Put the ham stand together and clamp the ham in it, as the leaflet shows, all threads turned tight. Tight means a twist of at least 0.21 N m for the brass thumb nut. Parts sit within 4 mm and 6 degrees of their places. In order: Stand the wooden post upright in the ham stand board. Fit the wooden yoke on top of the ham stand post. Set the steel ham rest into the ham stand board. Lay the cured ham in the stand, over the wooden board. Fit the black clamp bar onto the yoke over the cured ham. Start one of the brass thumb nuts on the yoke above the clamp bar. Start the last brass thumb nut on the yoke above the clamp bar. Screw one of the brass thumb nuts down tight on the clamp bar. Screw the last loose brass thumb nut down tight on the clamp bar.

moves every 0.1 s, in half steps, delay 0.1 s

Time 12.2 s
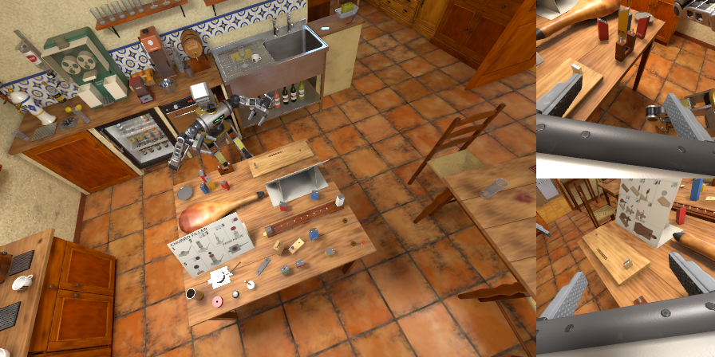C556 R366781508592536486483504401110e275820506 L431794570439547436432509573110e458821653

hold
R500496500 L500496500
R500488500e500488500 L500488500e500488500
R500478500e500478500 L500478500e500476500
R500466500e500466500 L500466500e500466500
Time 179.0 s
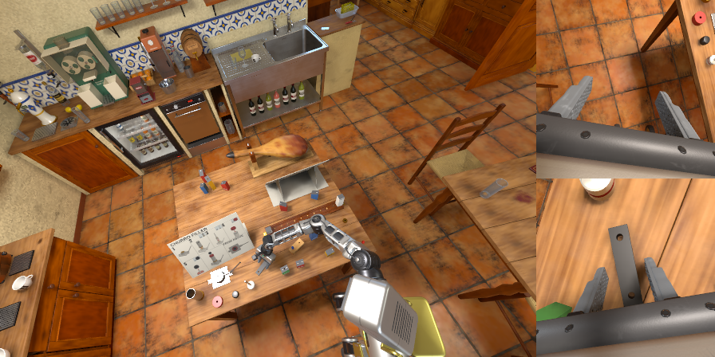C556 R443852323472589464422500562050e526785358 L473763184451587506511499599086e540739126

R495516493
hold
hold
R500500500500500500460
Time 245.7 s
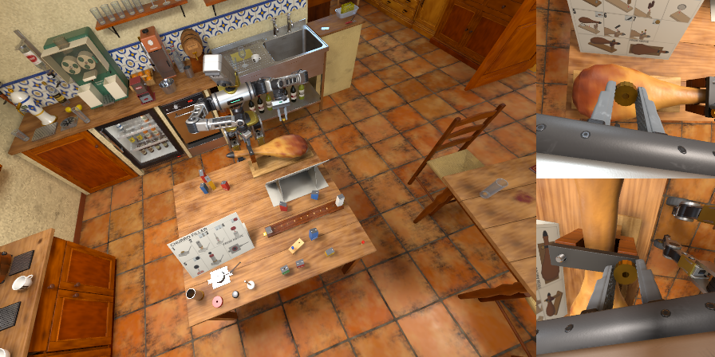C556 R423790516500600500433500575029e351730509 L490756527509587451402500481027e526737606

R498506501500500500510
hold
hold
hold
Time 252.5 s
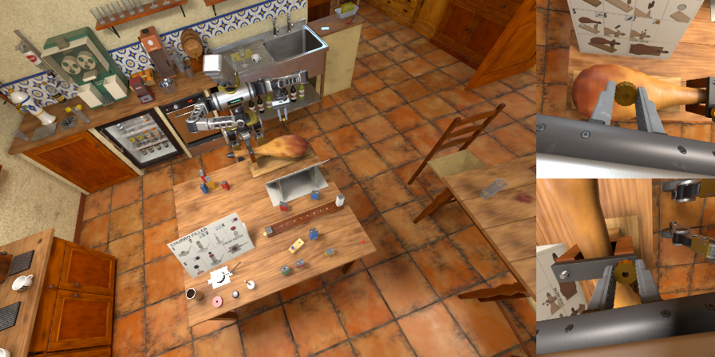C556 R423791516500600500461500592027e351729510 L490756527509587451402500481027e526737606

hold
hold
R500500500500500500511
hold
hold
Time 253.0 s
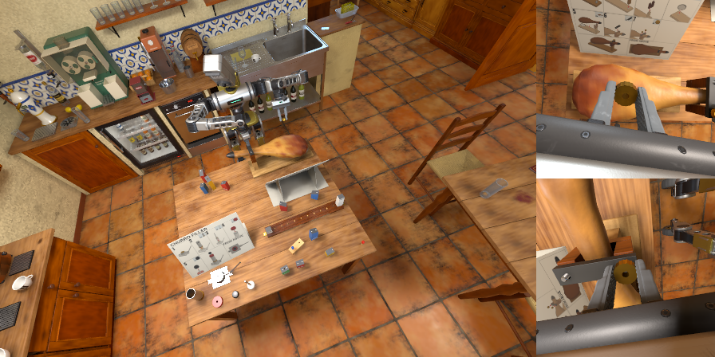C556 R423791516500600500462500593038e351729510 L490756527509587451402500481027e526737606

hold
R500500500500476500500
R500500500500434500500
R499500498500404500500e501508497
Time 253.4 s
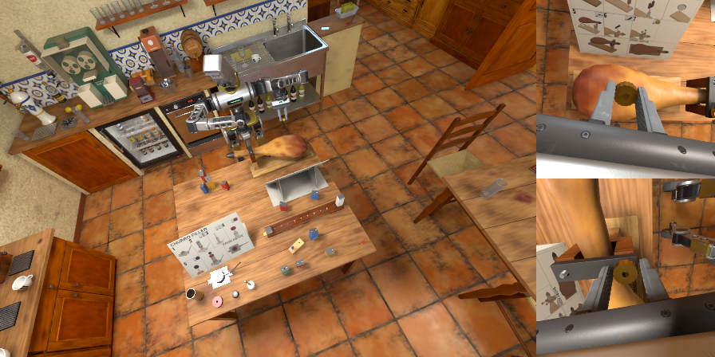C556 R423791516500600500450500587038e351730510 L490756527509587451402500481027e526737606

R500500500500394500500
R500500500500394500500
R500500500500394500500
R500500500500394500500
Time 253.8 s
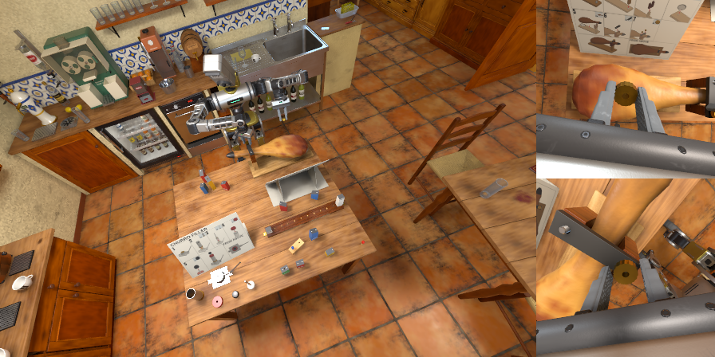C556 R423791516500600500402500519038e351733509 L490756527509587451402500481027e526737606

R500500500499392498500
R500500500499392498500
R500500500500394500500
R500500500500394500500
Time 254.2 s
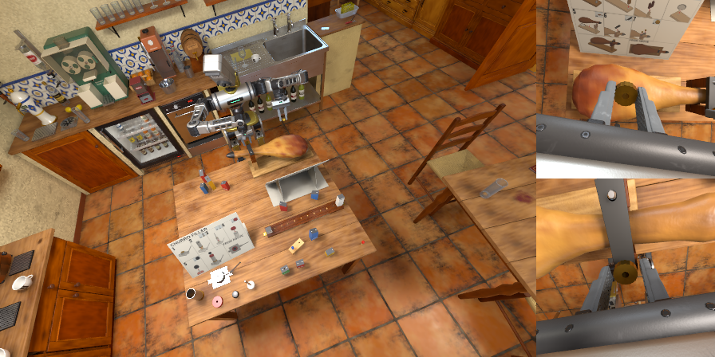C556 R423791516501600500412500452038e351736508 L490756527509587451402500481027e526737606

R500500500500392500500
R500500500500392500500
R501500502500394500500e502504499
R500500500500394500500
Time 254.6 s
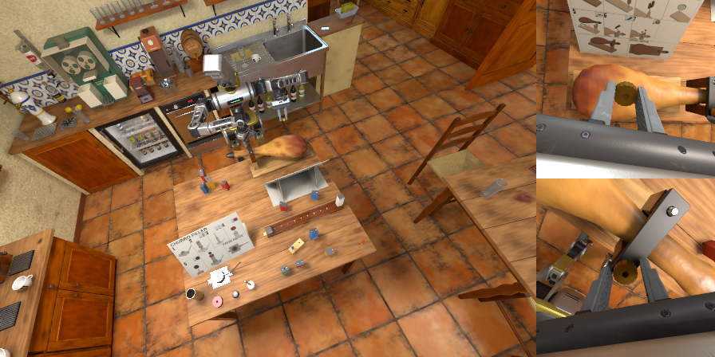C556 R423791516500600500481500402038e351739508 L490756527509587451402500481027e526737606

R500500500500392500500
R500500500500392500500
R500500500499394498500
R500500500500394500500
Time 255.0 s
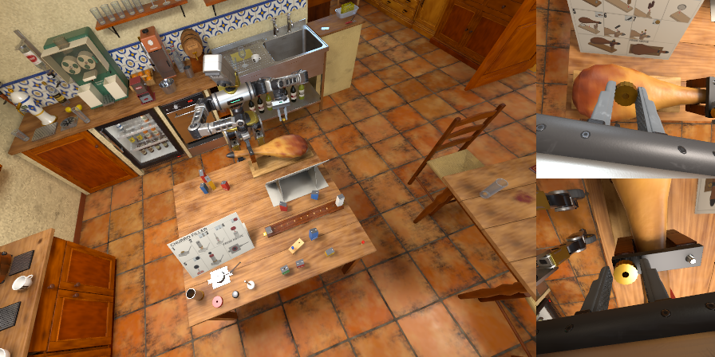C556 R423791516500600500556500417038e351741507 L490756527509587451402500481027e526737606

R500500500500394500500
R500502500500392500500
R498502501500392500500
R498500501500394500500
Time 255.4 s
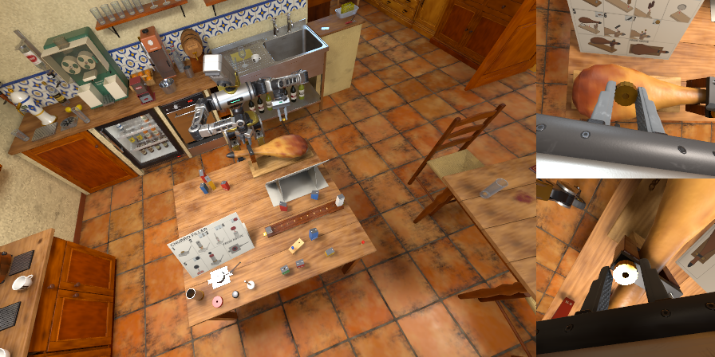C556 R423791516500600500598500482038e351743507 L490756527509587451402500481027e526737606

R500498500500394500500
R500500500500392500500
R500500500500392500500e500500500
R500500500500394500500
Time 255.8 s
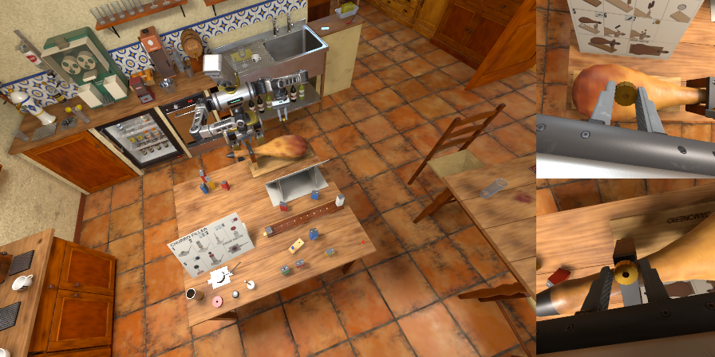C556 R423791516500600500582500557038e352745507 L490756527509587451402500481027e526737606

R500500500500394500500
R500500500500416500500
R500500500500458500500
hold
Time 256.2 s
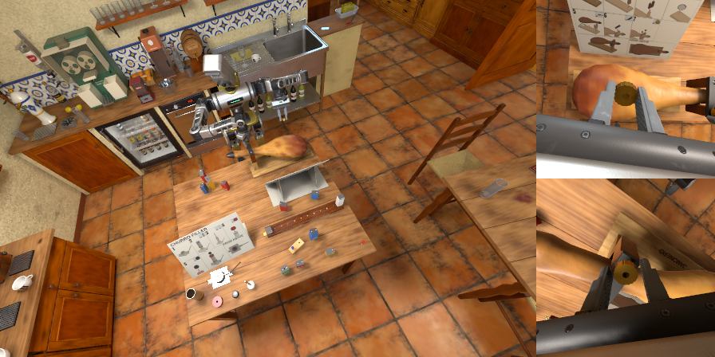C556 R423791516500600500538500592038e352745507 L490756527509587451402500481027e526737606

hold
R500500500500500500462
hold
hold
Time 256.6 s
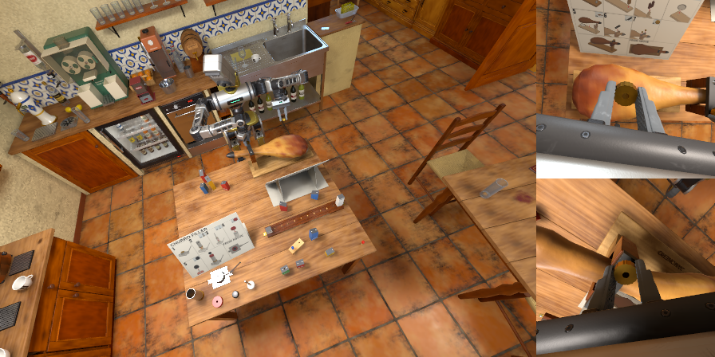C556 R423791516500600500538500593027e352746507 L490756527509587451402500481027e526737606

hold
R500500500498508501500
R500500500498548501500
R500500500500590500500
R500500500500610500500
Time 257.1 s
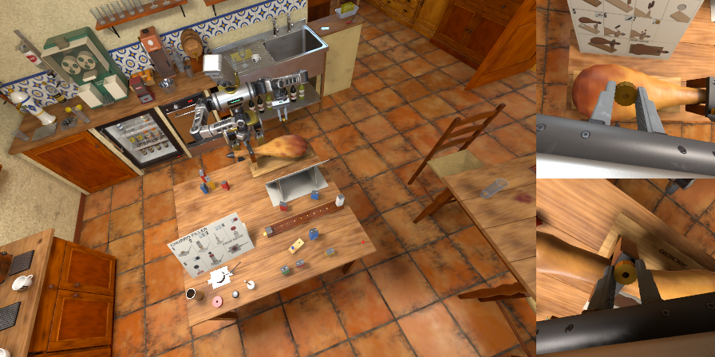C556 R423791516500600500558500581027e352745507 L490756527509587451402500481027e526737606

R500500500500612500500
R500500500500614500500
R500500500500614500500e496484501
R500500500500614500500
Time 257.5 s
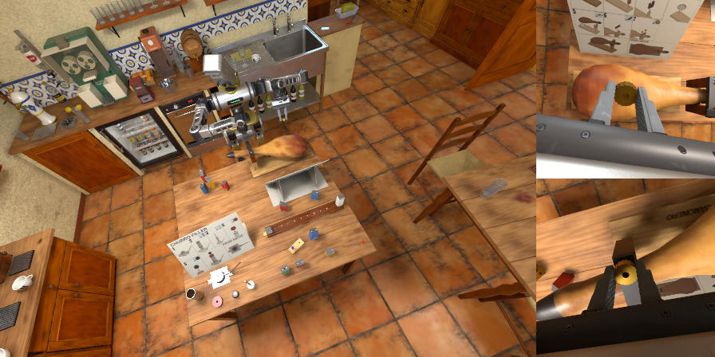C556 R423791516500600500597500522027e352744507 L490756527509587451402500481027e526737606

R500500500501614502500
R500500500501614502500
R500500500500614500500
R498500501500614500500
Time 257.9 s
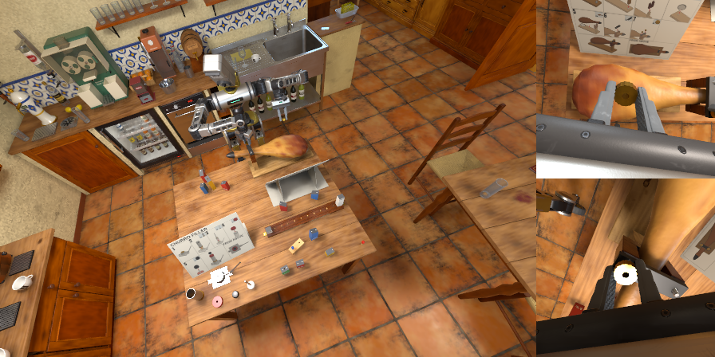C556 R423791516500600500582500443027e351742507 L490756527509587451402500481027e526737606

R500500500501614502500
R500500500501614502500
R498500501500614500500
R498500501502614499500
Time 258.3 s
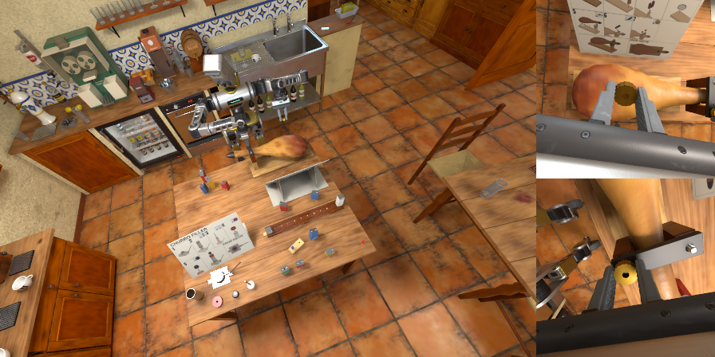C556 R423791516500600500502500400027e351740507 L490756527509587451402500481027e526737606

R500500500502614499500e497482503
R500500500500616500500
R500500500500616500500
R500500500500614500500
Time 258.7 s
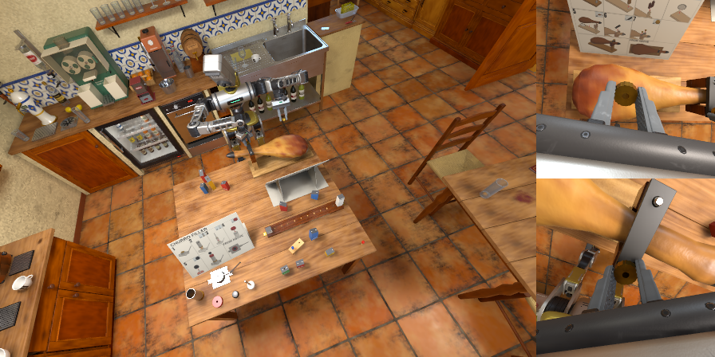C556 R423791515500600499427500432027e351736508 L490756527509587451402500481027e526737606

R500500500500614500500
R500500500500614500500
R501500502500614500500
R501500502500614500500
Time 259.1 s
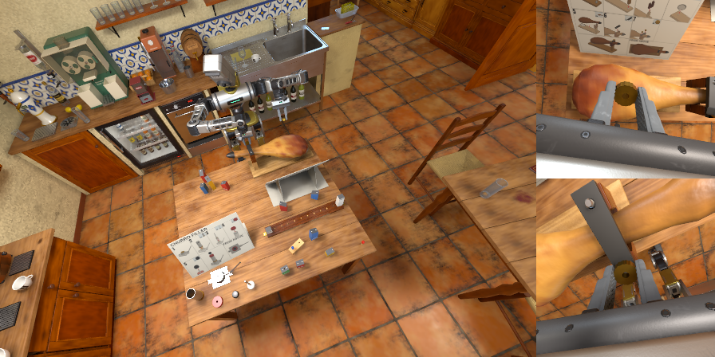C556 R423791515500600500400500509027e351734509 L490756527509587451402500481027e526737606

R500500500500614500500
R500500500500614500500
R500500500500606500500e500478506
R500500500500568500500
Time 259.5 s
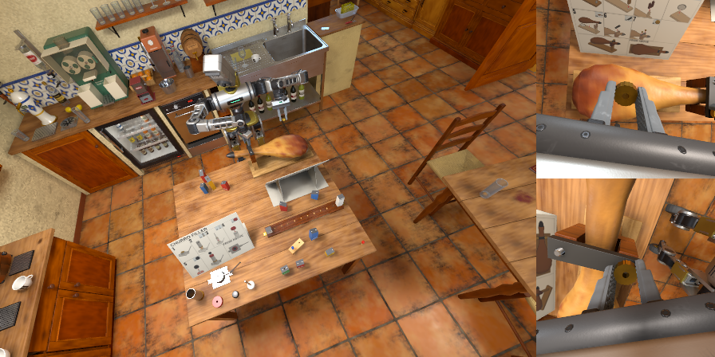C556 R423791516499600500439500579027e351730510 L490756527509587451402500481027e526737606

hold
R500500500500504500500
hold
R500500500500500500511
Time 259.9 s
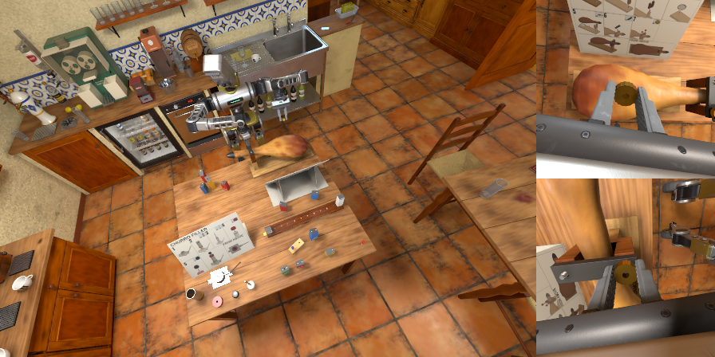C556 R423791516499600500457500590027e351729510 L490756527509587451402500481027e526737606

hold
hold
hold
R500500500500492500500
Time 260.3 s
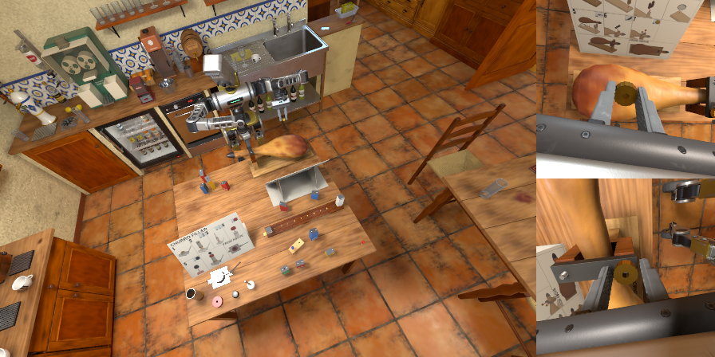C556 R423791516499600500457500590038e351729510 L490756527509587451402500481027e526737606

R500500500500456500500
R500500500500418500500
R500500500500398500500
R500500500499394498500
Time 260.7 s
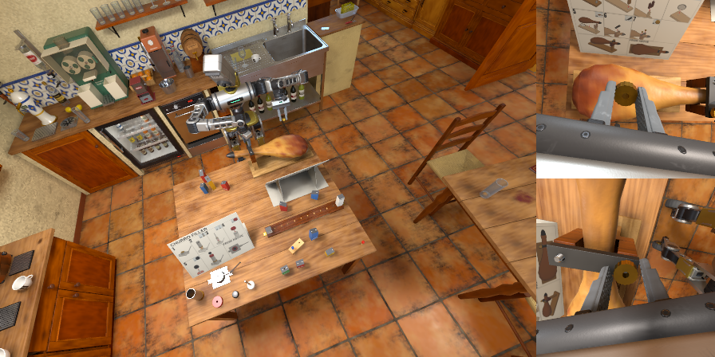C556 R423791516500600500419500558038e351732509 L490756527509587451402500481027e526737606

R500500500500392500500
R500500500500392500500
R500500500500394500500
R500500500500394500500
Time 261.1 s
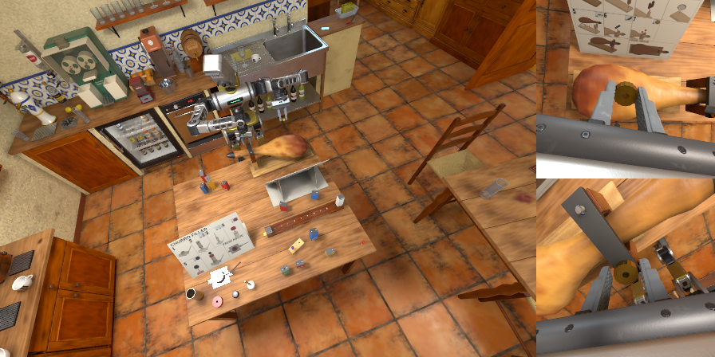C556 R423791515500600500401500484038e351735508 L490756527509587451402500481027e526737606

R501500502500392500500
R501500502500392500500
R500500500500394500500e497504499
R500500500500394500500
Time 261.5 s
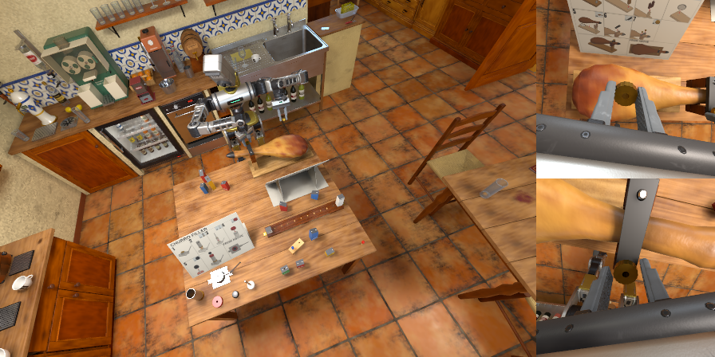C556 R423791516500600500442500419038e351738508 L490756527509587451402500481027e526737606

R500500500500394500500
R500502500500392500500
R500502500500392500500
R500500500500394500500
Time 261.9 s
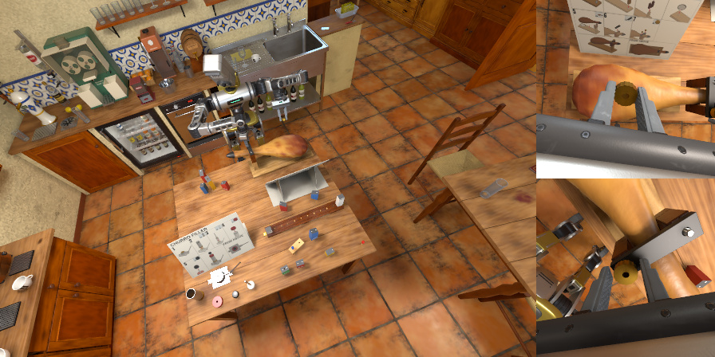C556 R423791516500600500517500401038e351740507 L490756527509587451402500481027e526737606

R500500500502394499500
R500500500500394500500
R500500500500394500500
R500500500500392500500
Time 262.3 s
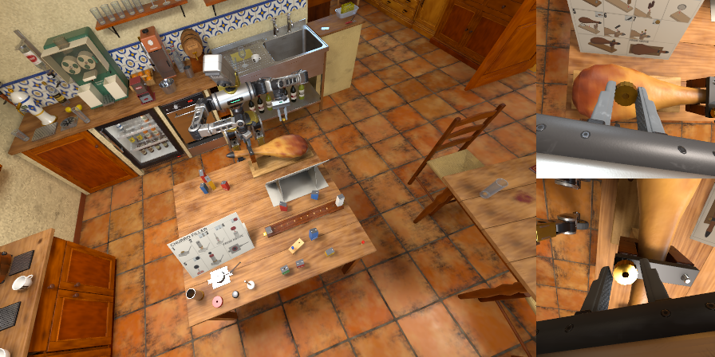C556 R423791516500600500581500442038e351742507 L490756527509587451402500481027e526737606

R500500500500392500500
R500500500500394500500
R500500500500394500500
R500500500500392500500e500500500
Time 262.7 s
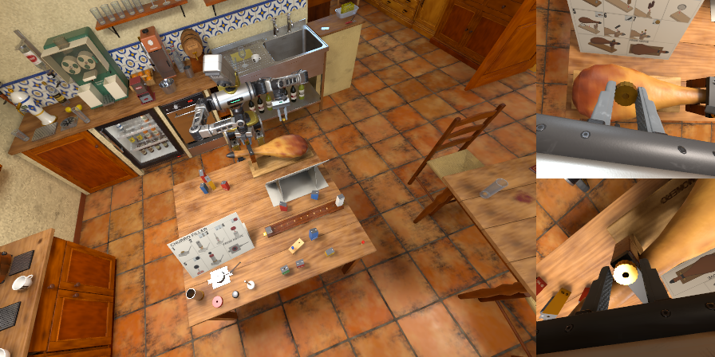C556 R423791516500600500600500506038e352744507 L490756527509587451402500481027e526737606

R500500500500392500500
R500500500500394500500
R500500500500394500500
R500500500500400500500
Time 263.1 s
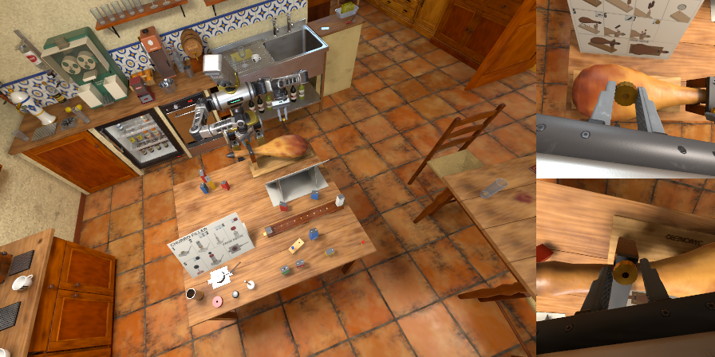C556 R423791516500600500558500581038e352745507 L490756527509587451402500481027e526737606

R500500500500436500500
R500500500500476500500
hold
hold
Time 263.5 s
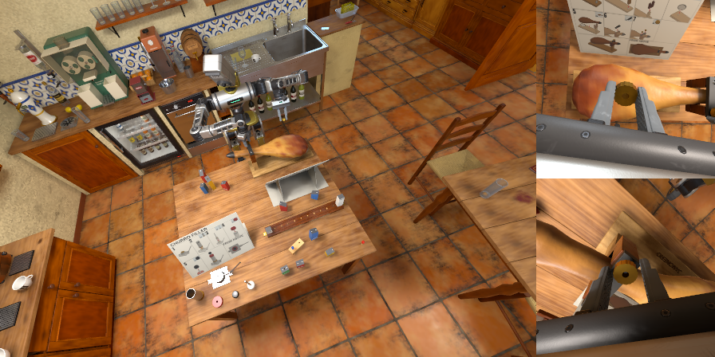C556 R423791516500600500533500595038e352746507 L490756527509587451402500481027e526737606

R500500500500500500462
hold
hold
hold
R500500500500508500500
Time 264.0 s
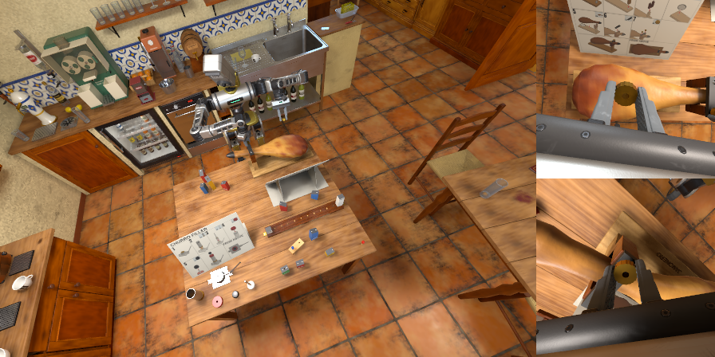C556 R423791516500600500533500595027e352746507 L490756527509587451402500481027e526737606

R500500500500548500500
R500500500500590500500
R500500500500610500500
R500500500500612500500
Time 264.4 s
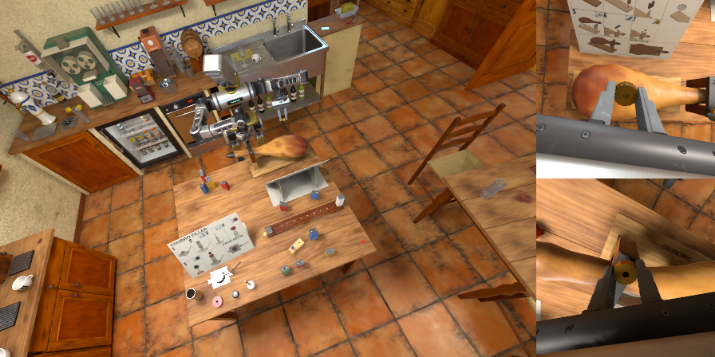C556 R423791516500600500570500572027e352745507 L490756527509587451402500481027e526737606

R500500500500614500500
R500500500500614500500e496484501
R500500500500614500500
R500500500500614500500
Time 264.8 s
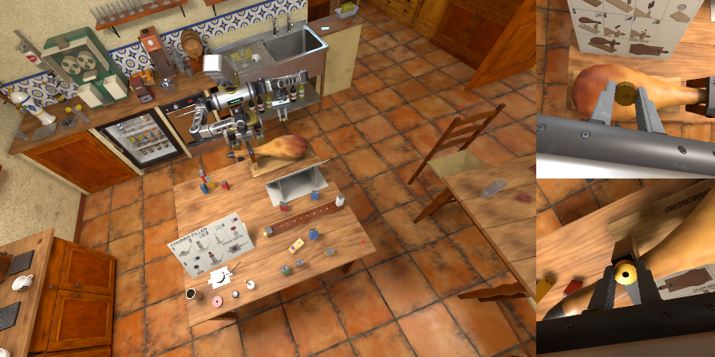C556 R423791516500600500600500497027e351743507 L490756527509587451402500481027e526737606

R500500500500614500500
R500500500500614500500
R500500500500614500500
R500500500500614500500
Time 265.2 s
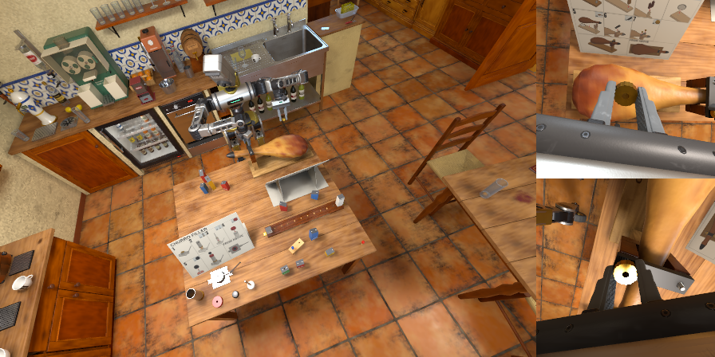C556 R423791516500600500565500424027e351741507 L490756527509587451402500481027e526737606

R500500500500614500500
R500500500500614500500
R500500500500616500500e499484503
R500500500500616500500
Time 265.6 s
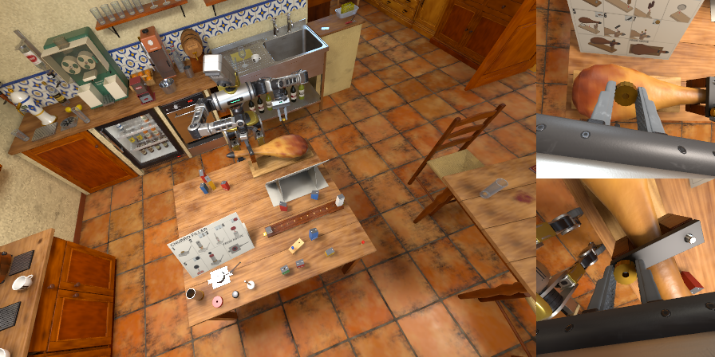C556 R423791516500600500487500401027e351739508 L490756527509587451402500481027e526737606

R500500500500614500500
R500500500500614500500
R500500500500614500500
R500500500500614500500
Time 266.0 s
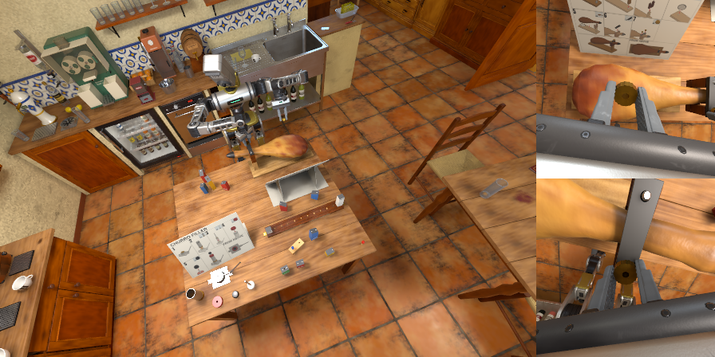C556 R423791516500600500417500444027e351737508 L490756527509587451402500481027e526737606

R500500500500614500500
R500500500500614500500e500480504
R500500500500614500500
R500500500500614500500
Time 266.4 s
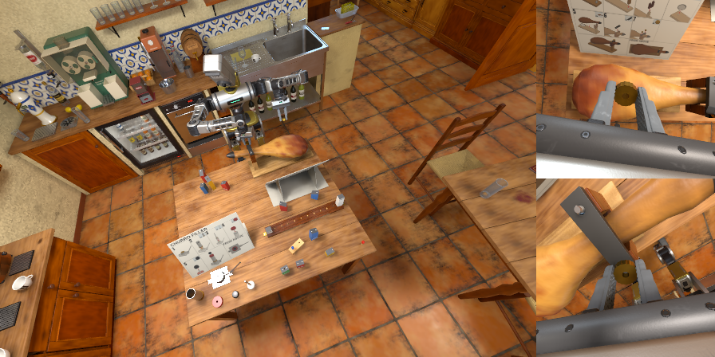C556 R423791516500600500403500524027e351733509 L490756527509587451402500481027e526737606

R500500500500614500500
R500500500500606500500
R500500500500568500500
R500500500500526500500
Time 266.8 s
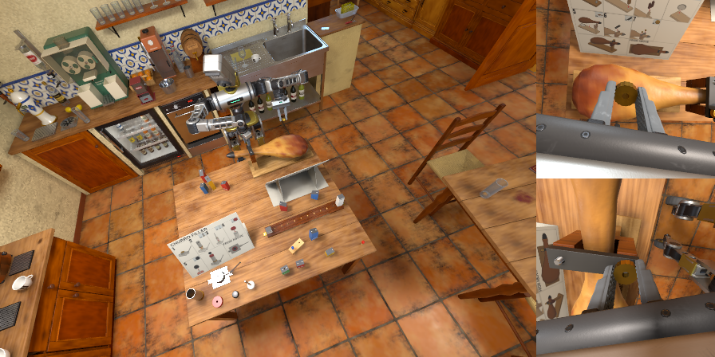C556 R423791516500600500447500585027e351731509 L490756527509587451402500481027e526737606

hold
hold
R500500500500500500511
hold
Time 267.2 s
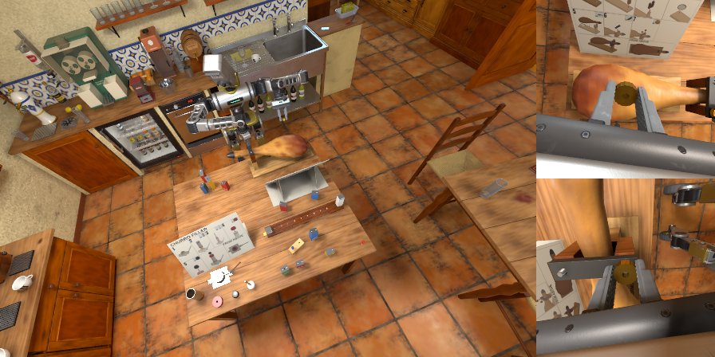C556 R423791516500600500452500587036e351731509 L490756527509587451402500481027e526737606

hold
hold
R500500500500492500500
R500500500500456500500
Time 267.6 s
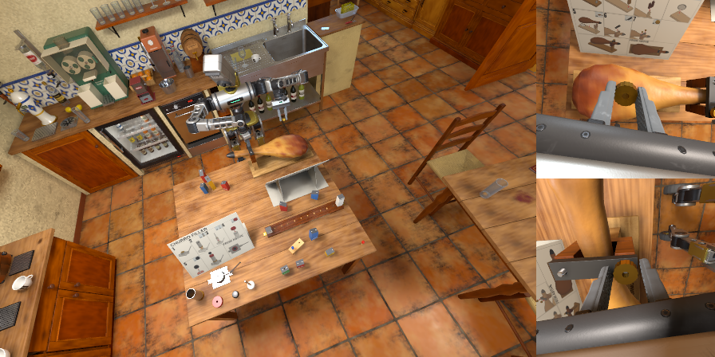C556 R423791516500600500450500587038e351731509 L490756527509587451402500481027e526737606

R500500500500418500500
R500500500500398500500
R500500500500394500500
R500500500500392500500
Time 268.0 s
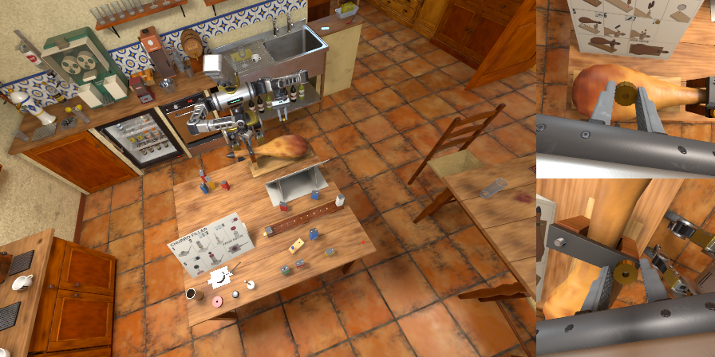C556 R423791516500600500407500536038e351734509 L490756527509587451402500481027e526737606

R500502500500392500500
R500500500500394500500
R500500500499394498500e497506499
R500500500499392498500
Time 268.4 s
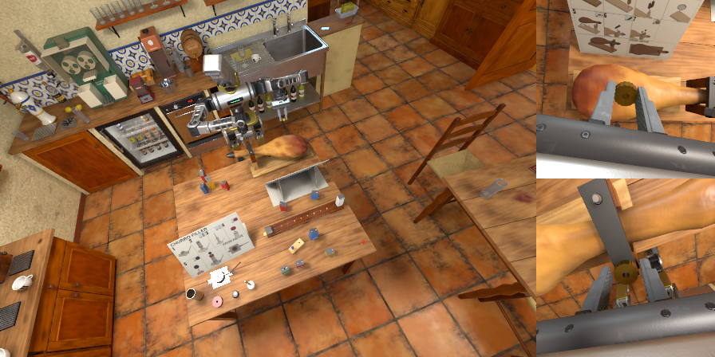C556 R423791516500600500405500469038e351736508 L490756527509587451402500481027e526737606

R500500500500392500500
R500500500500394500500
R500500500500394500500
R498500501500392500500
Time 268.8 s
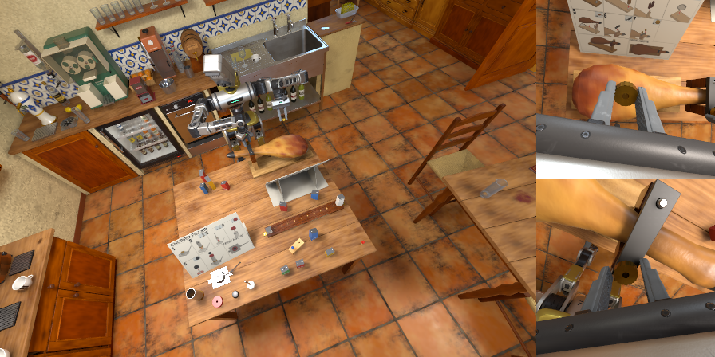C556 R423791516500600500464500407038e351739508 L490756527509587451402500481027e526737606

R500500500500392500500
R500500500500394500500
R500502500500394500500
R500500500500394500500
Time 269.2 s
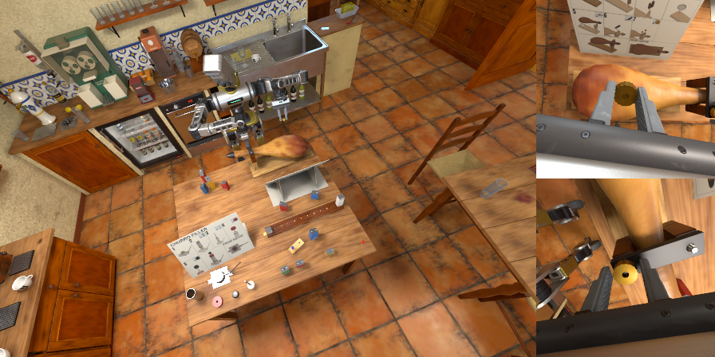C556 R423791516500600500541500409038e351742507 L490756527509587451402500481027e526737606

R500500500500392500500e502504499
R500500500500392500500
R500500500500394500500
R501500502500394500500
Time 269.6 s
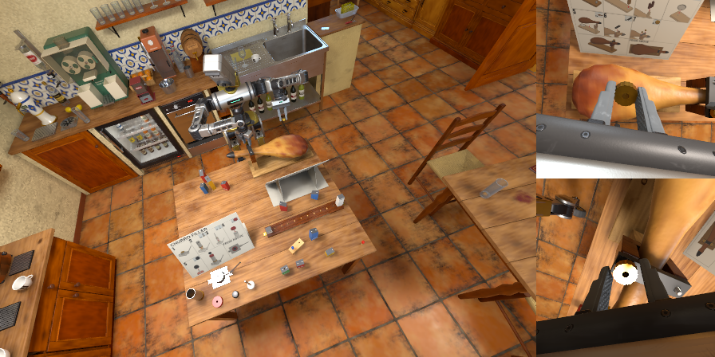C556 R423791516500600500593500464038e351743507 L490756527509587451402500481027e526737606

R500500500500392500500
R500500500500392500500
R500500500500400500500
R500500500500438500500
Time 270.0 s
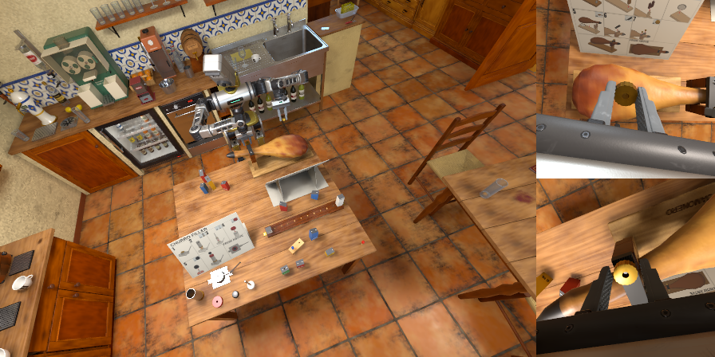C556 R423791516500600500592500539038e352745507 L490756527509587451402500481027e526737606

R500500500500476500500
hold
hold
R500500500500502500462
